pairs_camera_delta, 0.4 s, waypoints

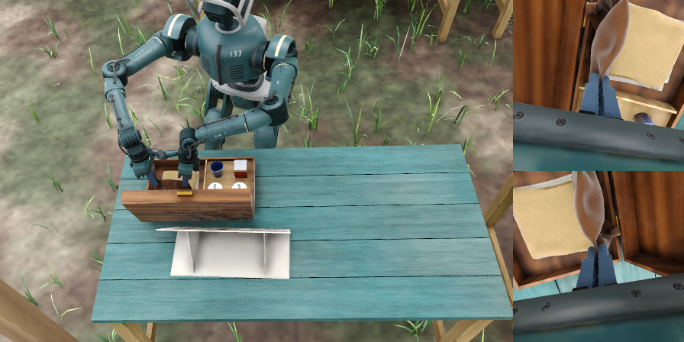R -373 39 1722, 26 72 65, -1 67 -74, 3. L -260 41 1716, -16 71 69, 2 -69 72, 3. Base. Camera 1558, -4 -58 -82

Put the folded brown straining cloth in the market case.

R: position x=+3 y=-28 z=+100 rotation rx=-2.3 ry=+0.0 rz=+0.2 grip=-3 | L: position x=+4 y=-28 z=+101 rotation rx=-3.5 ry=+0.1 rz=+0.0 grip=+1 | base forward=+0 left=+0 turn_left=+0.0
